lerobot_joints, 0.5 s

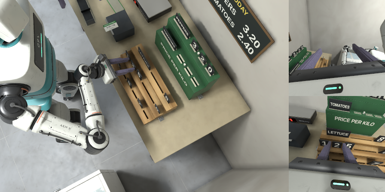R joints 67 29 -101 126 5 -79 -91, 469 -5 94, 77 29 -58, 35 -94 0, 47. L joints 61 56 -9 133 -66 62 27, 336 80 516, 30 -93 -20, -87 -36 35, 128. Torso joints 391. Base. Camera 460 -500 1312, 5 26 -96, 99 -13 2
{"right_j1.pos": 67.0, "right_j2.pos": 29.0, "right_j3.pos": -101.3, "right_j4.pos": 125.8, "right_j5.pos": 5.3, "right_j6.pos": -78.5, "right_j7.pos": -91.3, "right_grip.pos": 37, "left_j1.pos": 61.1, "left_j2.pos": 56.3, "left_j3.pos": -8.6, "left_j4.pos": 132.9, "left_j5.pos": -66.5, "left_j6.pos": 62.4, "left_j7.pos": 27.3, "left_grip.pos": 100, "t1.pos": 391.2, "forward.pos": 0.0, "left.pos": 0.0, "turn_left.pos": 0.0}

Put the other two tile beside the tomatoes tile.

{"right_j1.pos": 67.0, "right_j2.pos": 29.2, "right_j3.pos": -101.4, "right_j4.pos": 125.0, "right_j5.pos": 5.3, "right_j6.pos": -77.4, "right_j7.pos": -91.5, "right_grip.pos": 37, "left_j1.pos": 61.0, "left_j2.pos": 56.3, "left_j3.pos": -8.6, "left_j4.pos": 132.9, "left_j5.pos": -66.5, "left_j6.pos": 62.4, "left_j7.pos": 27.3, "left_grip.pos": 100, "t1.pos": 391.2, "forward.pos": 0.0, "left.pos": 0.0, "turn_left.pos": 0.0}
